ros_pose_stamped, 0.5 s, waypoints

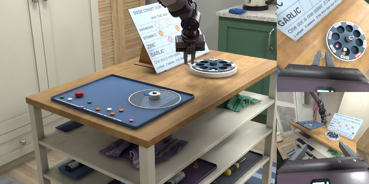R 356 -198 184, 9 97 -23, 96 -2 28, 110. L 450 315 74, 47 1 -88, 6 -100 2, 16. Base. Camera -1182 375 564, 93 9 -36, 8 -100 -4
right_pose: {position: {x: 0.3561, y: -0.1979, z: 0.1837}, orientation: {x: -0.497, y: -0.608, z: -0.513, w: 0.348}}
right_gripper: {position: 0.1100}
left_pose: {position: {x: 0.4501, y: 0.3149, z: 0.0744}, orientation: {x: 0.970, y: 0.031, z: 0.242, w: 0.002}}
left_gripper: {position: 0.0157}
base: {forward: 0.0000, left: 0.0000, turn_left: 0.000}

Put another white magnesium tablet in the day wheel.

right_pose: {position: {x: 0.3563, y: -0.1979, z: 0.1835}, orientation: {x: -0.497, y: -0.608, z: -0.512, w: 0.348}}
left_pose: {position: {x: 0.5373, y: 0.2686, z: 0.0625}, orientation: {x: 0.956, y: -0.098, z: 0.276, w: 0.032}}
left_gripper: {position: 0.0108}
base: {forward: -0.0003, left: 0.0000, turn_left: 0.000}
